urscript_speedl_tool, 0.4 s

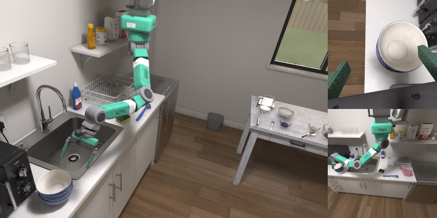R -321 757 763, -32 80 -51, -95 -29 15, 110. Base. Camera 1897, 5 51 86, 99 -10 0

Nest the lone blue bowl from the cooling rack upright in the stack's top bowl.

speedl(in_tool([0.006, 0.002, -0.018, 0.00, 0.00, 0.00]), a=5)
rq_move(1)
set_base([0.000, 0.000, 0.000])
